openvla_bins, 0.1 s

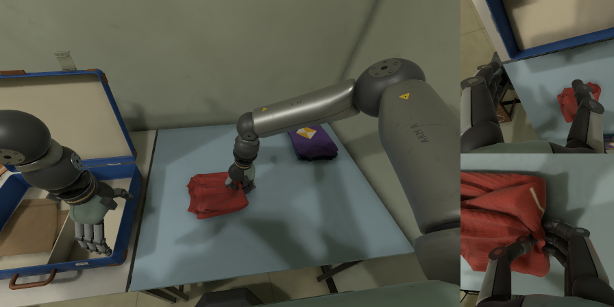R 31 131 749, -7 67 74, 98 -10 19, 3, tips 0 -7 139, 23 12 144, 0 14 144, -23 13 143. L -301 176 509, 0 66 75, 19 -74 64, 122, tips 0 71 145, 23 -69 147, 0 -69 147, -23 -69 147. Base. Head -7 49. Camera 1431, 0 -66 -75

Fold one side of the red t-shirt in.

128 128 128 128 128 128 9 128 126 130 128 129 129 128 129 129 128 130 130 128 128 128 128 128 128 248 128 128 128 128 128 128 128 128 128 128 128 128 128 128 128 128 128
